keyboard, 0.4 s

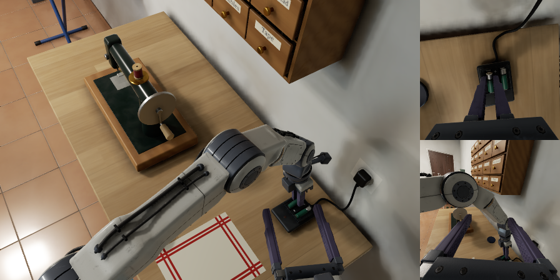R 163 613 290, -10 7 99, 99 -1 10, 80. L 283 986 515, 21 98 -3, 47 -12 -87, 13. Camera 1031, 2 81 59, 100 -3 0

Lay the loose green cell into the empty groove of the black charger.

L> z15
